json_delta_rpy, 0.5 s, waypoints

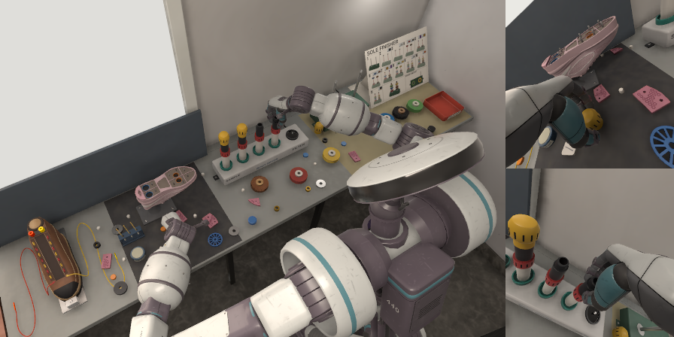R 784 -183 209, 1 -1 -100, 100 0 1, 23, tips 22 38 153, 34 81 154, 8 81 154. L 596 393 44, 1 0 -100, -99 -13 -1, 53, tips 21 -21 153, 34 -94 155, 9 -94 154. Base. Camera -110 476 1403, 50 -30 -81, -51 -86 1

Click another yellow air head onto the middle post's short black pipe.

{"right": {"position": {"x": -0.1, "y": 0.0, "z": -0.2}, "rotation": {"roll": 0.0, "pitch": 0.1, "yaw": 0.0}, "grip": 0.23, "thumb": {"thumb_x": -0.2, "thumb_y": -3.1, "thumb_z": 0.1}, "index": {"index_x": 0.2, "index_y": 2.4, "index_z": 0.1}, "middle": {"middle_x": 0.0, "middle_y": 2.4, "middle_z": 0.2}}, "left": {"position": {"x": 1.0, "y": 0.0, "z": -1.0}, "grip": 0.30, "thumb": {"thumb_x": 0.1, "thumb_y": -7.4, "thumb_z": 0.0}, "index": {"index_x": 0.0, "index_y": 10.0, "index_z": 0.0}, "middle": {"middle_x": 0.0, "middle_y": 9.8, "middle_z": 0.0}}, "base": {"forward": -0.1, "left": 0.0, "turn_left": 0.0}}
